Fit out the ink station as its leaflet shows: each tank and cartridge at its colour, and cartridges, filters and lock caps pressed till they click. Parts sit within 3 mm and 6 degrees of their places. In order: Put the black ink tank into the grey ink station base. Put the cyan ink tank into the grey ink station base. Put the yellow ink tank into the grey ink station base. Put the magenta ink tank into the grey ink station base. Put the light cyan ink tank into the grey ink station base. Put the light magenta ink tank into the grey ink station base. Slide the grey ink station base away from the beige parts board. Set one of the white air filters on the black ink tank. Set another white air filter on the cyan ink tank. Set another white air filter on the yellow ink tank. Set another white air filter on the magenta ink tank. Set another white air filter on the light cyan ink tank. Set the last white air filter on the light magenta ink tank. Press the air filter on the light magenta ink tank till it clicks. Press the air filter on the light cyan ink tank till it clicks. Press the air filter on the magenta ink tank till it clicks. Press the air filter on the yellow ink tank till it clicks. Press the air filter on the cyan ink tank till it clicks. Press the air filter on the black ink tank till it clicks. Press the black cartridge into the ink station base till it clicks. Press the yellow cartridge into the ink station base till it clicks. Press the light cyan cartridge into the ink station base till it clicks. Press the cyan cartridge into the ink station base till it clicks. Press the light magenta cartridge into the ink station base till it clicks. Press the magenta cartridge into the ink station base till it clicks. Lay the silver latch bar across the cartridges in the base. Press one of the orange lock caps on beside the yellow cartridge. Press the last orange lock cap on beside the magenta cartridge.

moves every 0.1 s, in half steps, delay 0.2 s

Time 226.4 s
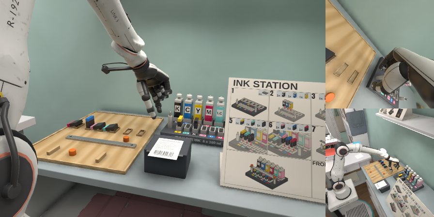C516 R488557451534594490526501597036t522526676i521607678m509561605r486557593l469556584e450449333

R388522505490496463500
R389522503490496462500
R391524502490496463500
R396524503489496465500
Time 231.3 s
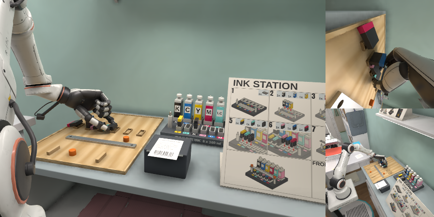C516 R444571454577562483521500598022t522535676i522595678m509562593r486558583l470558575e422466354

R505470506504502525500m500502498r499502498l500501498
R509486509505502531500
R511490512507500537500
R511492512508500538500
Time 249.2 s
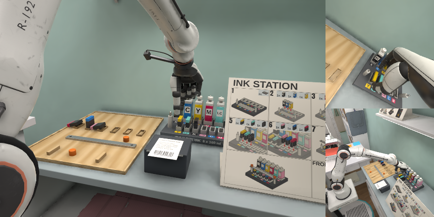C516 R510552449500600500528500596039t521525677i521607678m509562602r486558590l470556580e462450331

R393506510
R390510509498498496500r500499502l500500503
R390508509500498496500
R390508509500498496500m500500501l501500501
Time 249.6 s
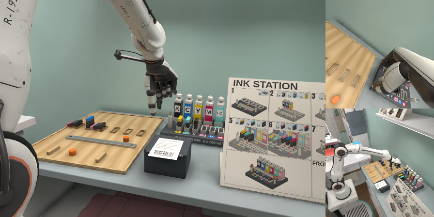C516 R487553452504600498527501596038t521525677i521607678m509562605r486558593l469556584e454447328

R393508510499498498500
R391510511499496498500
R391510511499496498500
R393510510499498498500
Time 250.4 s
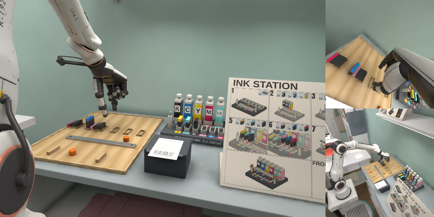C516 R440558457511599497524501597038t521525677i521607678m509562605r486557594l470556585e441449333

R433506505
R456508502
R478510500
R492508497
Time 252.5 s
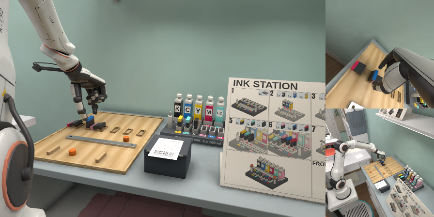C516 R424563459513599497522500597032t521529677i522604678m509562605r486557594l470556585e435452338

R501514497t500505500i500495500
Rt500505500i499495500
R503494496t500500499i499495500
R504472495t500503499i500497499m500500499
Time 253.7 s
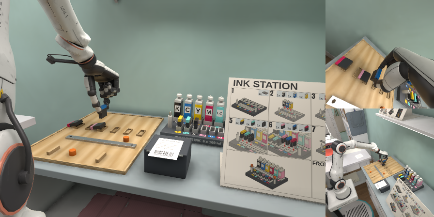C516 R444554456513599497523500597022t521537676i521597678m509562597r486557587l470557578e442447329

R603476481m500500496r499501496l500501497
R601476482499502498500
R603476481i502490498m500501497r499501497l500501497
R601476482500502500500
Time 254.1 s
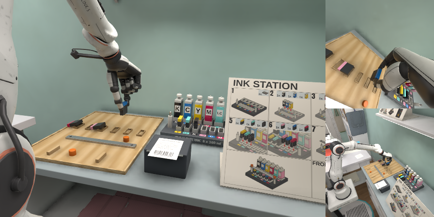C516 R466549452512599497524500597022t521537676i521598678m509562592r486558583l470558575e448446325

R602478484m500502498r500502498l500501498
R602478484499504498500
R603478481
R603482481
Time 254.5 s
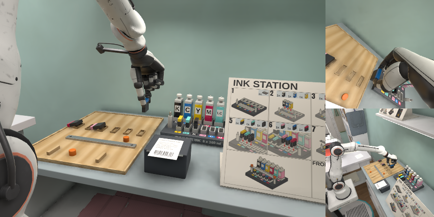C516 R488544449512599497525500597022t521537676i522597678m509564590r486559580l469559572e453445323

R604490483
R604500483
R603508481502504499500
R603514481
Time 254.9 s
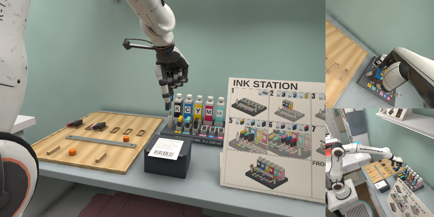C516 R511542445512599496526500597023t521537676i522597678m509564589r486560580l469559572e459447325

R601520482
R595528483
R585534486501502497500
R568538488
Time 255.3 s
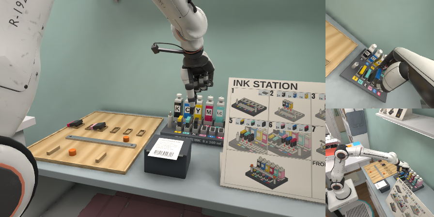C516 R530545442512599497527500596023t521537676i522597678m509564589r486560580l469559572e465449328

R551538490
R532530493
R515522495
R505510497
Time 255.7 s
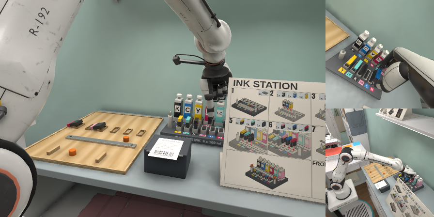C516 R547554440512599496528500596023t521537676i522597678m509564589r486560580l469559572e475455333

hold
R499498498
hold
hold
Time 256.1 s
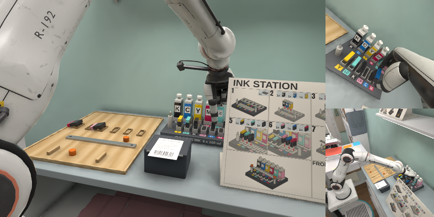C516 R548556439513599497528500596023t521537676i522597678m509564589r486560580l469559572e475455334

hold
hold
R497498499
R496498500
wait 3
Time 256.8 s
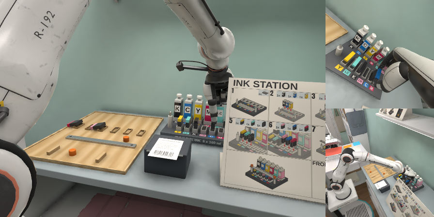C516 R548556440513599497528500596023t521537676i522597678m509564589r486560580l469559572e475455334

R499504498501502502500t502517496i502482495m500499501r500501501l501500501
R500508500502504504500t503527492i503472491m500499502l501499502
R502512499t503531491i504469490m500500501l500500501
R499512498501502502500t504532490r499501499
R496514497m500500499
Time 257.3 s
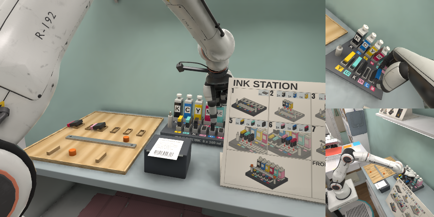C516 R548558440511599497530499596021t521538676i521596678m509563591r486561581l469559573e476455334

R496516497m500500499l501500499
R498518496t503531491i505469490r500500499
R496522497
hold
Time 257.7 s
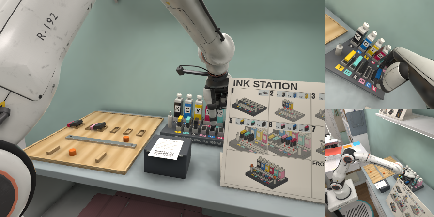C516 R548561439511599497530499595021t521538676i521596678m509564590r485561580l469559572e476456335

R496512497
hold
R496512497
hold
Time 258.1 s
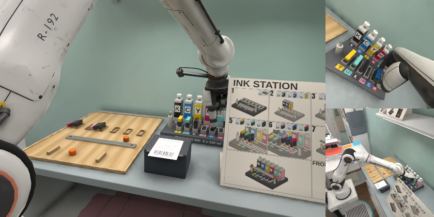C516 R548562440511599498530499595021t520538676i522596678m509564589r486561580l469559572e476456335

hold
R496514497t505537488i506463487
R495518498t505539487i506462486
R494522496
R494526496
R494528496
R494528496
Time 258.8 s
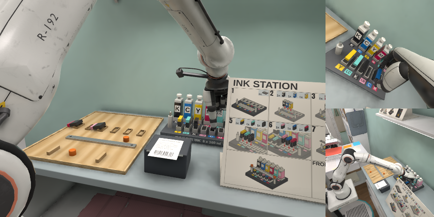C516 R548562440511599498530498595021t519538676i521596677m509564589r486561580l469559572e476456335

hold
R495522496
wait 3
R496516497
R498508496
R499502498
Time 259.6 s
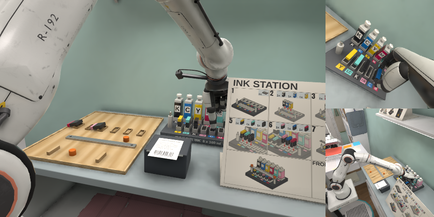C516 R548563440511599498530499595021t519538676i521596677m509564589r486561580l469559572e476456335

R500498500
R500496500t505540486
R499494498
hold
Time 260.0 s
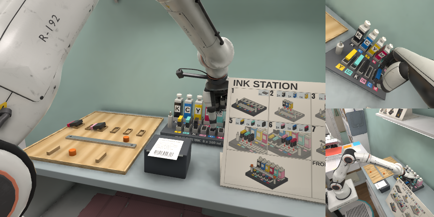C516 R548563440511599497530499595021t520538676i521596677m509564589r486561580l469559572e477457335

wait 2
R499496498t502521495i503480495
R499498498t500499500i500499500
Ri500501500
Rt500499500i500501500
Rt500499500i500502500
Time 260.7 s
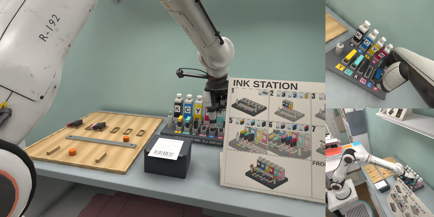C516 R548563440511599497530499595024t520535677i521597678m509564589r486561580l469559572e476456335

R499494498t500498500i500502500
R493472499499500498500t501490500i500509500m500499506r500497504l501498504
R480448501498500496500t501491500i500508500m500499508r500496505l500498505
R457446504498498492500t501494500i500505500m500500508r500498509l501498508
R432462508497498490500m500500508r500499505l501498506
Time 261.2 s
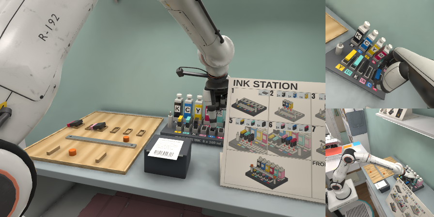C516 R547559440511599497530500595033t520530677i521604678m509563593r486559582l469558574e474455334

R410476512494498488500m500499507r500500504l500500504
R398480516495498485500m500499506r500500503l500500502
R393482514494498483500t500501500r500500503l500500503
R391484515494496483500r500500503
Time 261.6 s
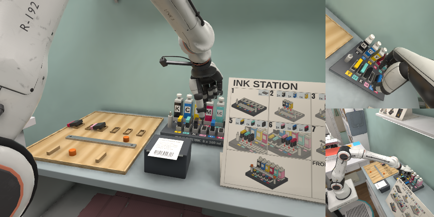C516 R534552442518598495529499596037t521526677i521607678m509562602r486557589l469556581e466451330

R393488514495496485500r500500503l501500502
R393494514493498486500l501500501
R393504514495498485500
R395514513495498485500
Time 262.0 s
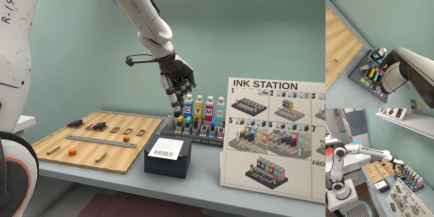C516 R509548445532594491527500596036t521527677i521607678m509562605r486557593l469556584e454447327

R396520512495496485500
R396524512495496485500
R395528513495498485500
R395528513495498485500
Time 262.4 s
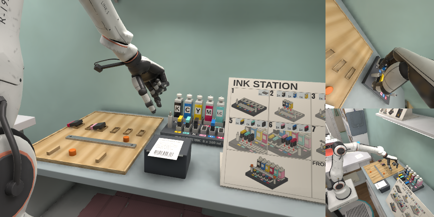C516 R489551448542590489526500597036t521527677i521607678m509562605r486557593l470556584e448447329

R396526512495496485500
R396526512495496485500
R396526512495498485500
R398528511495498485500
